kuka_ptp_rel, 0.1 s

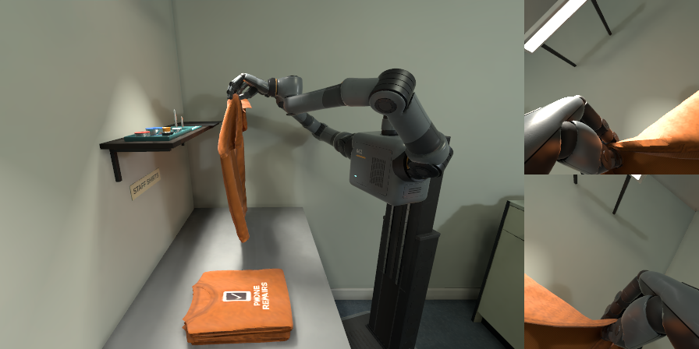R joints -18 92 54 110 51 -44 45, 559 -519 737, 80 -19 -57, 55 -15 82, 0, tips 16 40 124, 24 53 125, 6 51 126, -13 48 121. L joints 132 42 -98 93 36 -55 102, 656 -150 733, 78 -21 -59, -57 15 -81, 0, tips 16 -38 124, 24 -52 125, 6 -53 126, -13 -47 121. Torso joints 760. Base. Camera 808 785 722, -26 -92 -29, -96 27 -2

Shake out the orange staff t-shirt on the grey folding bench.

R: PTP_REL {A1 -0.39, A2 2.49, A3 -5.62, A4 -3.07, A5 -3.83, A6 5.00, A7 4.77}
L: PTP_REL {A1 -2.56, A2 -3.48, A3 -1.34, A4 -4.88, A5 -2.07, A6 2.07, A7 1.17}
SET_torso({t1 -0.9})
SET_base({forward -0.9, left 0.0, turn_left -0.01})
